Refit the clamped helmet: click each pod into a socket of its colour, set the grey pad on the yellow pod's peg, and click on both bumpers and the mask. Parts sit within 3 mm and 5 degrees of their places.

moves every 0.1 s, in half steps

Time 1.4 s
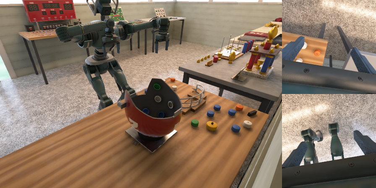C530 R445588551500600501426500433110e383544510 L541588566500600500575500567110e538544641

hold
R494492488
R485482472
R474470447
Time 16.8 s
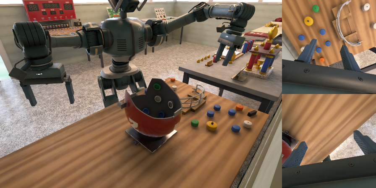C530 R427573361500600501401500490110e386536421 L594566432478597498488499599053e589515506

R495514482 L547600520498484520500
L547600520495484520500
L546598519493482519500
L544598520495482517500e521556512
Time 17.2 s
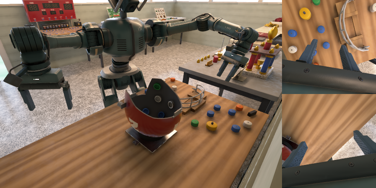C530 R426574359500600500400500494110e387537421 L604588437464593491476500597054e596529511

L543602522495480517500e517556511
L539600521495480517500
L533598518493480516500
L527592512492480514500
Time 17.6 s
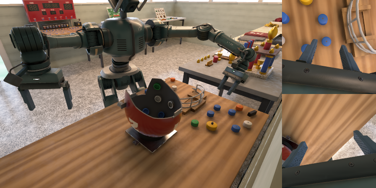C530 R426574359500600500400500494110e387537421 L612611441454587481461499592054e599543513

L516574507493482513500
L504550501493486510500
L499522499
L500506500
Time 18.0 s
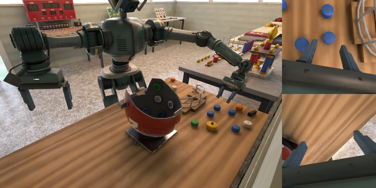C530 R426574359500600500400500494110e387537421 L614623442450582472452500588054e600552514

L500500500500500500500
L500500500
hold
L497500497
L486512492
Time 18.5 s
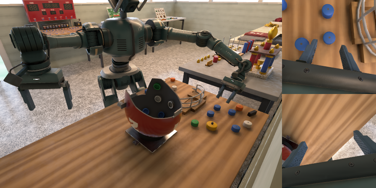C530 R426574359500600500400500494110e387537421 L614623442450582472452500588054e599552514

L476524488
L471536486
L476540488
L481538490
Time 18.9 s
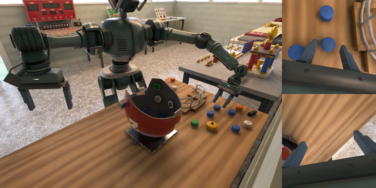C530 R426574359500600500400500494110e387537421 L608630439450582472452500588054e599555512

L487528493
L493514496
hold
hold
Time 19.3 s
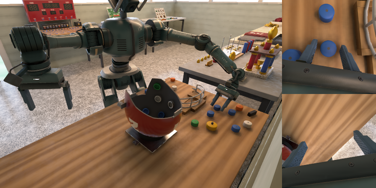C530 R426574359500600500400500494110e387537421 L607634438450582472452500588054e598557511

hold
L500500500501500501460
L500500500501500501460
L500502500500500500460
L500500500500500500460
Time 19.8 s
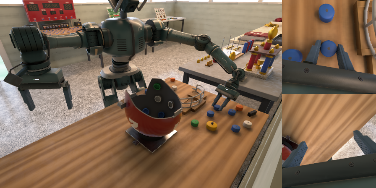C530 R426574359500600500400500494110e387537421 L607634438449582473452500588035e598557511

L500500500500500500465
hold
hold
hold
L497480497501502499500
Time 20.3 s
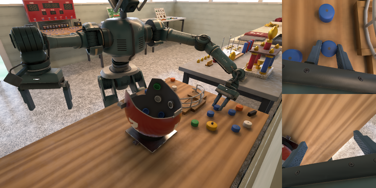C530 R426574359500600500400500494110e387537421 L607634438449582473452500588034e598557511

L491456494501504496500
L473436482501508493500e506446500
L453424468503512491500
L438420457503512491500
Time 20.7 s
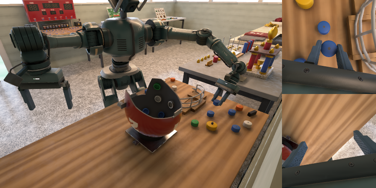C530 R426574359500600500400500494110e387536421 L601621434452585477457501590034e598547511

L431424453503512491500
L424428449501510490500
L420430448501510490500
L420434450498510490500e470448459
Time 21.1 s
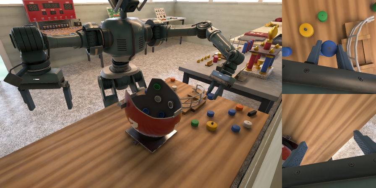C530 R426574359500600500400500494110e387537421 L585605423457589482465502594034e594536505

L417436448498508490500e464450460
L417440450498506487500e463458458
L413442449498508487500e454458456
R500500500 L413446449497508489500e447460454
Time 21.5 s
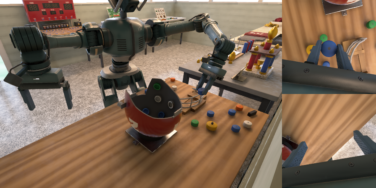C530 R426574359500600500400500494110e387536421 L566591412465592483471506596034e585525495

L409448448496506487500
L409454448495506485500
L407462449494506483500
L404480452495506482500
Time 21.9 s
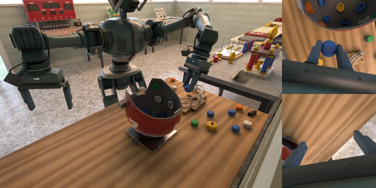C530 R426574359500600500400500494110e387537421 L546581401475595482477513597034e571518484

L406500456495506482500
L414530462495506479500
L427558469497506477500
L443582476498506476500
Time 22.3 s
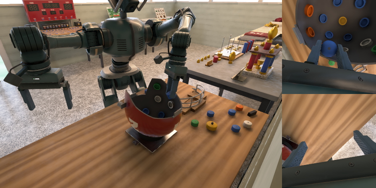C530 R426574359500600500400500494110e387537421 L527587392490597480484518597034e554520474

L457598484498506476500e448548464
L474606489498506476500e468568469
L487600493497506477500e481574476
L501576496497504480500e488558486
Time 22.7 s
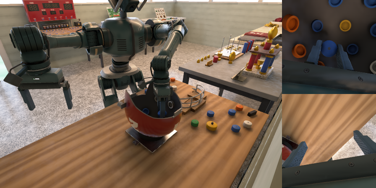C530 R426574359500600500400500494110e387536421 L521609389507598479493522597034e546533467

L507552496495504485500e494542492
L507526498
L503508500500502497500
hold
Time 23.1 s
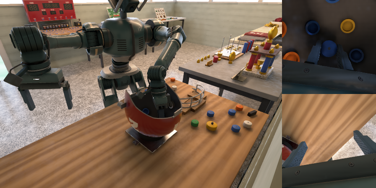C530 R426574359500600500400500494110e387537421 L522616389513596477496524597034e545539466

hold
L511506497500498500500
L521512495501498499500
L521512495501498499500
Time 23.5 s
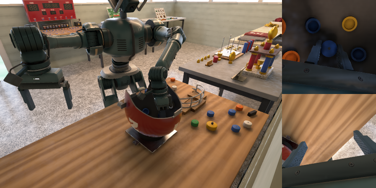C530 R426574359500600500400500494110e387537421 L524617388514596478496523597034e545540466

L513510498
L510508498
L508508497
L508510497
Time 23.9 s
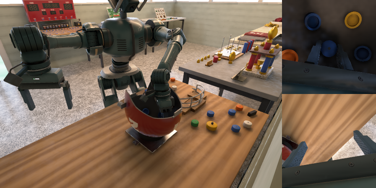C530 R426574359500600500400500494110e387537421 L527619388514597478495523597034e545542466

L510510498
L513510498
L516512498
L518518498
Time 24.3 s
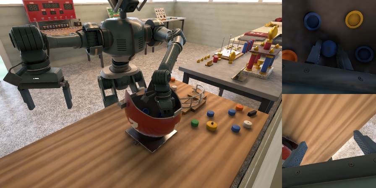C530 R426574359500600500400500494110e387537421 L527620388513596477496523597034e546543466

L523522497
hold
hold
hold
L517516497
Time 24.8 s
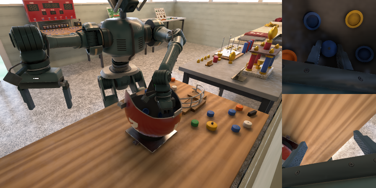C530 R426574359500600500400500494110e387537421 L527620388513596477496524597034e546543466

L513510498
L506504500
L500498500
L499496501
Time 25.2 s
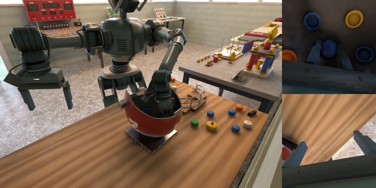C530 R426574359500600500400500494110e387537421 L527620388514596477496523597034e546542466

hold
hold
L500500500500500500500
hold
hold
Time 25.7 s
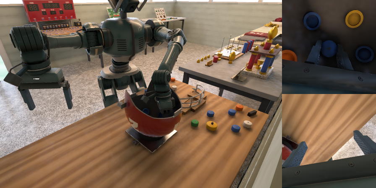C530 R426574359500600500400500494110e387537421 L527620388514596477496524597034e546542466

hold
L500500500500500500500
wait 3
L500500500500500500510
L500500500500500500506
hold
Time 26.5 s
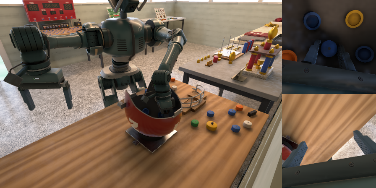C530 R426574359500600500400500494110e387537421 L527620388514596477497524597040e546542466

hold
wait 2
L485484505501498501528
L472462509501494501500
L475432509502484510500
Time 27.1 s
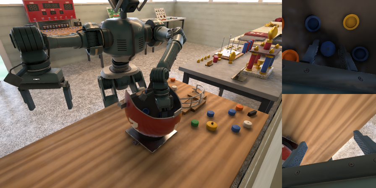C530 R426574359500600500400500494110e387537421 L524616389514597478494523597051e545539466

L486408509500472520500
L510392507502466524500
L530386507502464524500
L552398506500462523500
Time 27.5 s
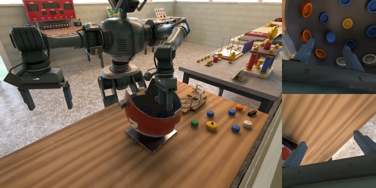C530 R426574359500600500400500494110e387537421 L526593390503598480467520593068e551528470

L572418506499462521500
L592450508500462520500
L603482514502462518500
L606520519503462514500
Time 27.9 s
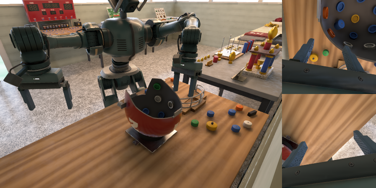C530 R426574359500600500400500494110e387537421 L545582392494598480439512579068e564525477

L606548522503464511500e556518529
L599568524502466510500
L594576524500466508500
L588586524502466507500
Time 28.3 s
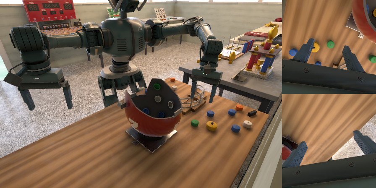C530 R426574359500600500400500494110e387537421 L567595397492598479420506559068e576531483

L582590524502468507500
L575594523499466507500
L564592517497468506500
L544576509497472506500
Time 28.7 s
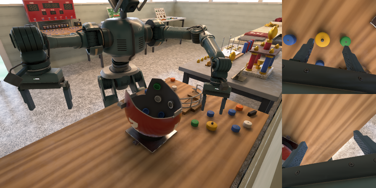C530 R426574359500600500400500494110e387537421 L583615402492597477407501537068e582542487

L526554502497480503500
L511526500499490501500
hold
hold
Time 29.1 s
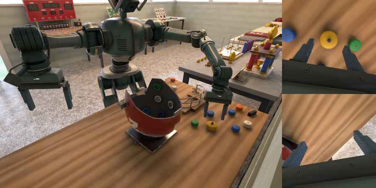C530 R426574359500600500400500494110e387537421 L586623403492597476404499528068e583546487

hold
hold
L499516496
L498534493499500499500
L497544492
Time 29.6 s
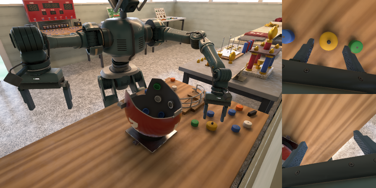C530 R426574359500600500400500494110e387537421 L586626402493597475404500528068e582548486

L497544492
L496538493
L497530494
L500514497
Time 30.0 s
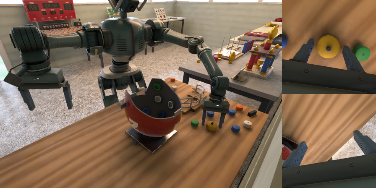C530 R426574359500600500400500494110e387537421 L585634400493597475404500528068e578555484

hold
hold
hold
L500500500501500499460
L500500500501500499460
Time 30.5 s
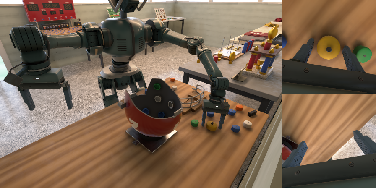C530 R426574359500600500400500494110e387537421 L585635400493597475404500528067e578555483

L500500500500500500460
L500500500500500500460
L500500500500500500460
L500500500500500500490
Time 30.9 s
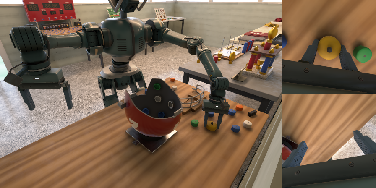C530 R426574359500600500400500494110e387537421 L585635400493597475404501528048e578555483

L500500500500500500490
L500500500500500500490
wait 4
L496478499500502500500
L491452497500506500500
L479424493500514503500
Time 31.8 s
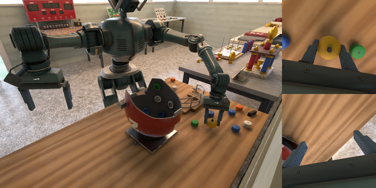C530 R426574359500600500400500494110e387537421 L584628400492597476405501532048e579552484

L462406491501524504500
L446398487500528503500e493442496
L435400484500528503500
L426402484500528503500
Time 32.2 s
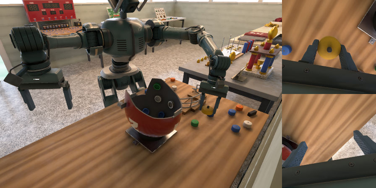C530 R426574359500600500400500494110e387537421 L572606397485596478414498551048e578540483

L421404484499528501500
L415410484497528503500
L409416485497528503500
L406430485497528500500
